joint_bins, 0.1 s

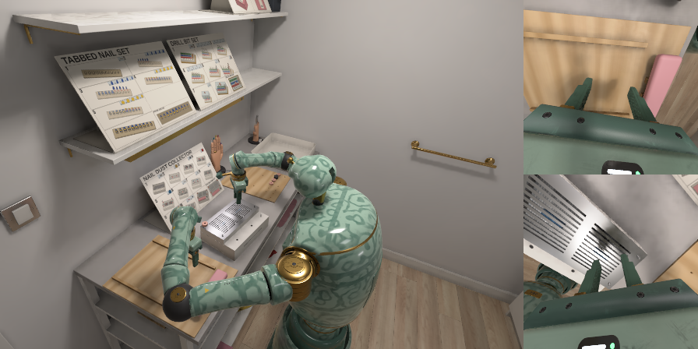R joints 97 36 -72 103 136 -132 69, 516 -160 143, 1 1 -100, 70 -71 0, 36. L joints 97 45 -78 105 128 -121 3, 517 211 106, 1 0 -100, -99 13 0, 64. Torso joints 221. Base. Camera 12 754 971, 33 -77 -55, -90 -43 7

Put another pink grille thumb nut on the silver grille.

123 141 132 132 127 128 118 83 129 128 128 128 129 128 128 149 127 128 128 128
